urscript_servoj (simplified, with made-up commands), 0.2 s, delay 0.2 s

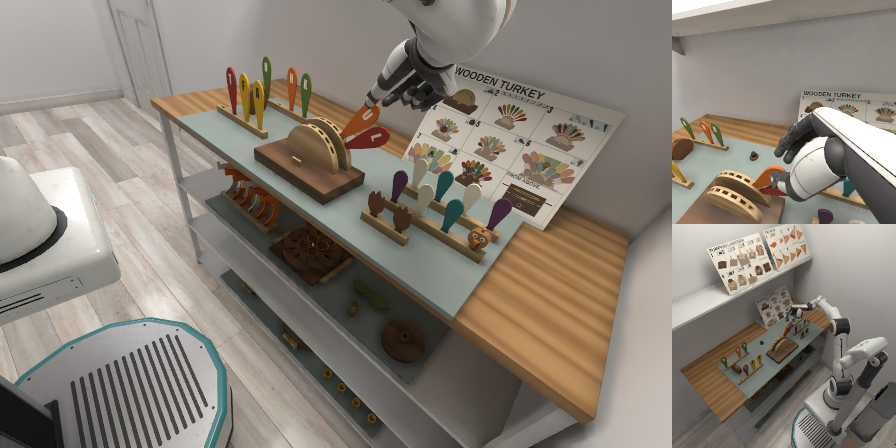R joints 33 32 79 37 83 -77, 703 -134 1105, -2 63 -78, 98 16 11, 24, tips 22 44 176, 33 89 178, 9 89 178, -14 57 94, -31 56 85. Torso joints 514. Base. Camera 219 -557 1297, 54 54 -65, 77 -62 12
servoj([0.5707, 0.5503, 1.3714, 0.6397, 1.4488, -1.3486])
rq_move(211)
set_thumb([0.022, 0.044, 0.176])
set_index([0.033, 0.089, 0.178])
set_middle([0.009, 0.089, 0.178])
set_ring([-0.014, 0.057, 0.094])
set_little([-0.031, 0.056, 0.085])
set_torso([0.514])
set_base([0.000, 0.000, 0.0000])

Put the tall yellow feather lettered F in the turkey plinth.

servoj([0.4626, 0.3530, 1.5201, 0.6138, 1.2968, -1.2312])
rq_move(210)
set_index([0.033, 0.090, 0.178])
set_middle([0.008, 0.089, 0.178])
set_little([-0.030, 0.056, 0.085])
set_base([0.000, 0.000, 0.0001])
